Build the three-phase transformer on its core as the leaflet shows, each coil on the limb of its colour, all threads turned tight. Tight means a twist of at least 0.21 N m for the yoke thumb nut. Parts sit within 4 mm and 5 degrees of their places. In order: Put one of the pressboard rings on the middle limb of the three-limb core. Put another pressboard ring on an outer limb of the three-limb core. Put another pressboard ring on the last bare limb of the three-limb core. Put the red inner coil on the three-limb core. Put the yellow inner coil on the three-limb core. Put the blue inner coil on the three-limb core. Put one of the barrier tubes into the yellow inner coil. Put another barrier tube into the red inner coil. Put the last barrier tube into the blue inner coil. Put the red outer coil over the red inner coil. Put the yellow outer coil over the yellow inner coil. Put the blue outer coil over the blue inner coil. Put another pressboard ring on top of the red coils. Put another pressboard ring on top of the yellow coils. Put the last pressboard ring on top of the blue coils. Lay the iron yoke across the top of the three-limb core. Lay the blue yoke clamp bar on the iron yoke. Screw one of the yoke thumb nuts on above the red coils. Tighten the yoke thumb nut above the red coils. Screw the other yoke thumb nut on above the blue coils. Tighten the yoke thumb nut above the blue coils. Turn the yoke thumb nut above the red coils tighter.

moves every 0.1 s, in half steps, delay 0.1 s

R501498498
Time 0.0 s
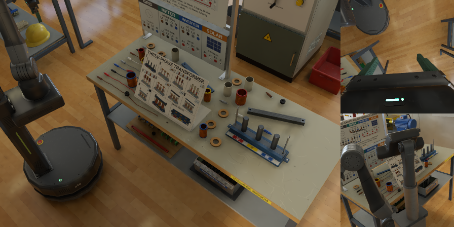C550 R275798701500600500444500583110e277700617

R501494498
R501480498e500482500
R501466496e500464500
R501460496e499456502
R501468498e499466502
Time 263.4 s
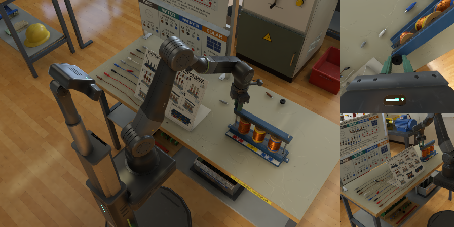C550 R568814513500600500525500403028e496703488

hold
hold
R497498500500546500500
R497498500500590500500
R497498500500606500500
R499498499500606500500
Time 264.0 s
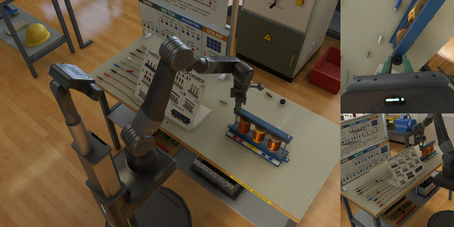C550 R568814513500600500473500404027e495702488

R499498499500608500500
R499498499499608501500
R499498499499608501500
R497498497500608500500
R497498497500608500500
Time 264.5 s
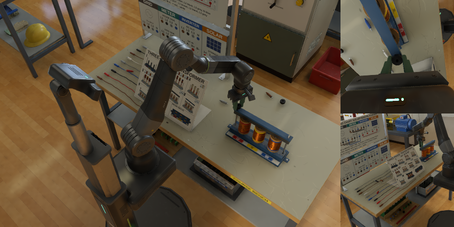C550 R568814513500600500404500471027e495703488

R497498497499608501500
R496498498500608500500
R496496498500608500500
R494496497500608503500
R494496497501608501500
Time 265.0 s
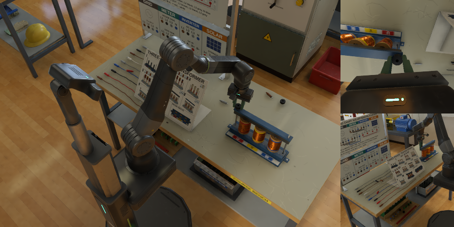C550 R568814513500600500425500566027e496703488

R494496497500608500500
R494496497501608501500
R493496498501608501500
R493496498500608500500
R494496500501608501500
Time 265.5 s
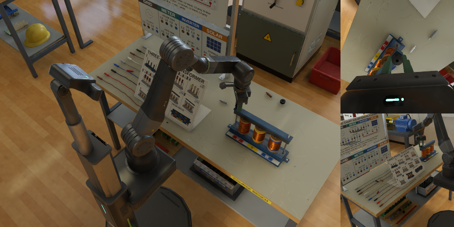C550 R568814513500600500516500599027e495703488

R494496500501608501500
R494496500500608500500
R494496500500606500500
R494496500500606500500
R496496501500608500500
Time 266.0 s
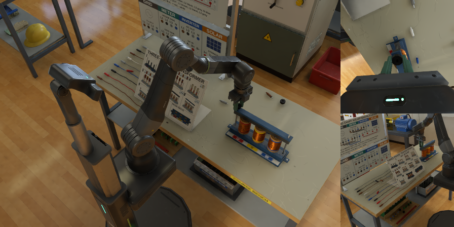C550 R568814513500600500592500540027e496703488

R496496501500608500500
R496496501500608500500
R496496501500608500500
R496496501500600500510
R497496503500564500500
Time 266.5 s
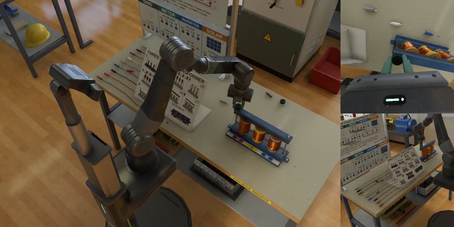C550 R568814513500600500584500445027e496703488

hold
hold
hold
hold
R497498497500492500500
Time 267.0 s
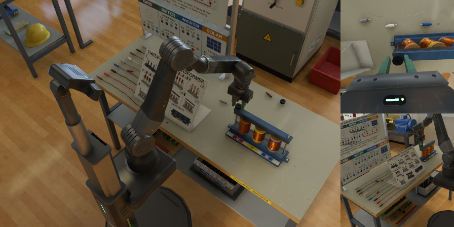C550 R568814513500600500578500437037e496703488

R497498497500456500500
R496498498500416500500
R497498500501396499500
R497498500501392499500
R499498499500392500500
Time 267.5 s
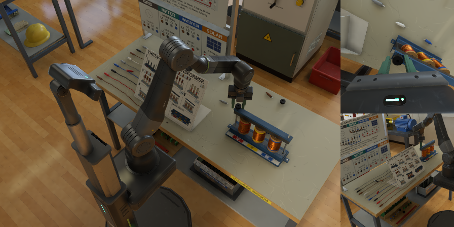C550 R568814513500600500600500504037e495702488

R499500499500392500500
R499500499500392500500
R496498498500392500500
R497498500500392500500
R497498500500392500500
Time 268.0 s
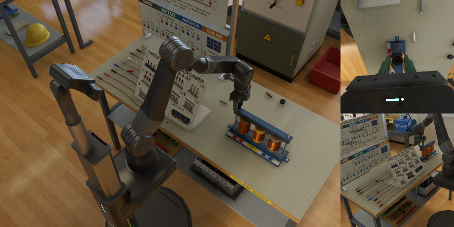C550 R568814513500600500549500587037e495703488

R499498499500392500500
R499498499500394500500
R497498500500394500500
R497498500500392500500
R496498498500392500500
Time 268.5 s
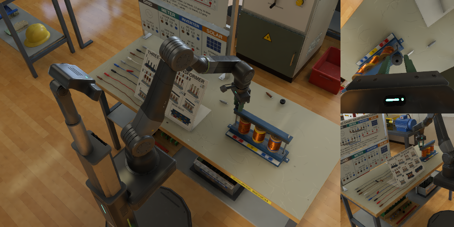C550 R568814513499600500453500588037e496703488

R497498497500392500500
R499498499500392500500
R499498499501392499500
R497500500501392499500
R497498500500392500500
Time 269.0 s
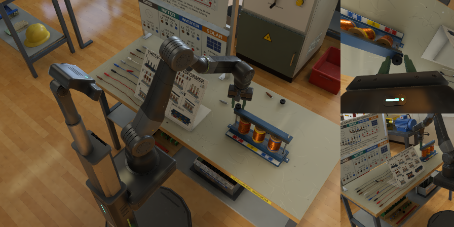C550 R568814513500600501400500507037e495703488

R497498500500392500500
R499498499500394500500
R497498497500394500500
R497498500501392499500
R497500500501392499500
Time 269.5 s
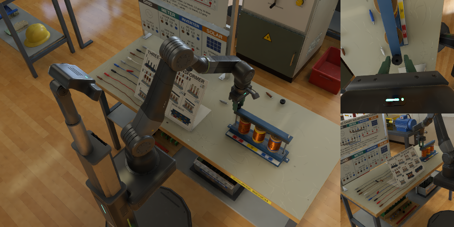C550 R568814513499600500441500419037e496703488

R497498500500392500500
R499498499500392500500
R499498499501400499500
R496498498501438499500
R496498498500478500500
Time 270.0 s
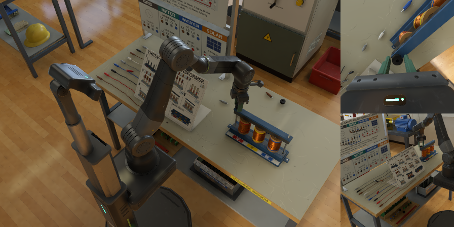C550 R568814513500600500524500403037e495702488

hold
R500500500500500500462
hold
hold
hold
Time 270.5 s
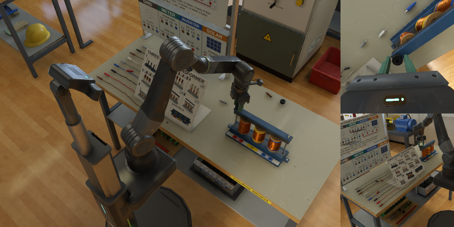C550 R568814513499600500525500403036e496703488

hold
hold
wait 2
R497498500500544500500
R497498500500590500500
R497498500500606500500
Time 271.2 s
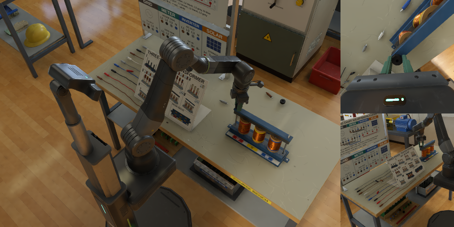C550 R568814513499600500493500400027e496703488

R497498500500608500500
R497498500500608500500
R497498500500608500500
R496498498500608500500
R496496498500608500500
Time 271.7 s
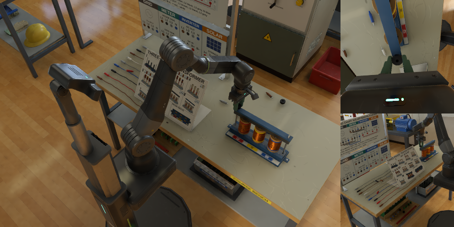C550 R568814513500600501412500453027e496703488

R496496498499608501500
R496496498499608501500
R496496498499608501500
R496496498499608501500
R496496498499606501500
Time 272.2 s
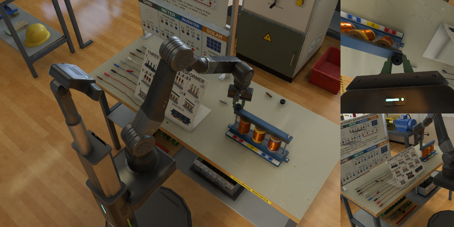C550 R568814513500600500418500558027e495703488

R496496498500606500500
R496496498500608500500
R496496498501608501500
R496496498501608501500
R494496500501608501500
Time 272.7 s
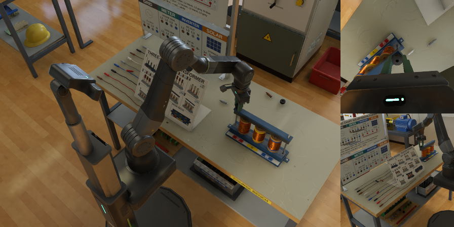C550 R568814513500600500495500600027e495703488

R494496500501608501500
R494496500501608501500
R494496500501608501500
R494496500500608500500
R494496500500608500500
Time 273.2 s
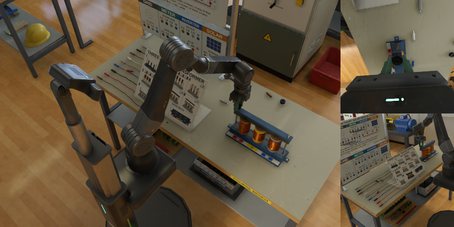C550 R568814513500600500582500557027e496703488

R496496501500608500500
R496496501500608500500
R496496501500608500500
R497496500500608500500
R497496500500600500510
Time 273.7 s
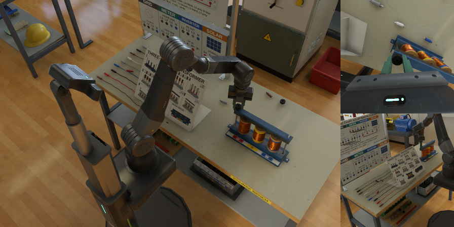C550 R568814513500600500592500461027e496703488

R497496500500562500500
R497496500500522500500
hold
R497498500500494500500
R497498500500458500500
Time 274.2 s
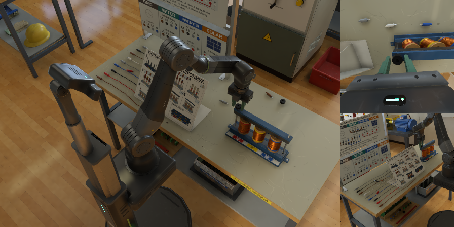C550 R568814513500600500579500438037e496703488

R497498500500420500500
R497498500501402499500
R499500499501400499500
R497500497500400500500
R497498500500400500500
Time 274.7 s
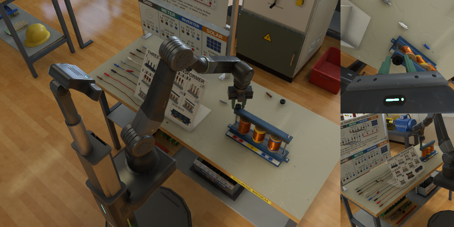C550 R568814513500600500598500518037e496703488

R497498500500400500500
R499498499500400500500
R497498497500400500500
R496498498500400500500
R497498500500398500500
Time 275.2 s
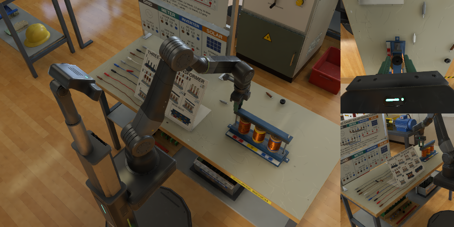C550 R568814513500600500543500590037e495702488

R497498500500398500500
R499498499500400500500
R499498499500400500500
R499498499500400500500
R497500500500400500500
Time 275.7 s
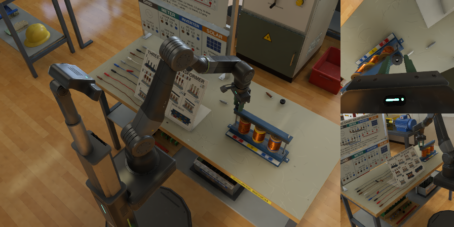C550 R568814513499600500452500588037e496703488

R497498500500400500500
R496498498500400500500
R496498498501400499500
R499498499501406499500
R499498499500440500500
